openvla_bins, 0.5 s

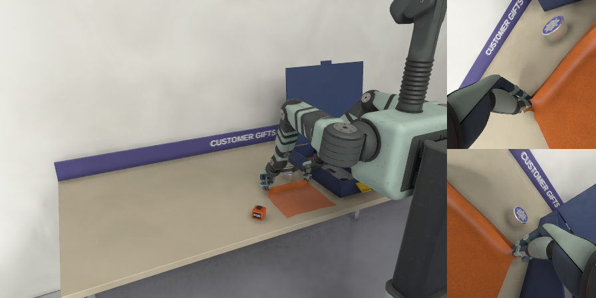R 400 142 1626, 0 91 41, -34 -38 86, 0, tips 12 37 105, 19 42 106, 2 41 106, -11 39 102. L 207 174 1555, 0 92 40, 36 37 -86, 0, tips 13 -34 105, 19 -44 106, 2 -38 105, -11 -38 103. Base. Camera 813, -1 -92 -40

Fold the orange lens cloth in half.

137 113 97 139 126 132 1 128 128 128 128 128 128 128 128 128 128 128 128 136 113 97 140 127 133 0 128 128 128 128 128 128 128 128 128 128 128 128 128 128 128
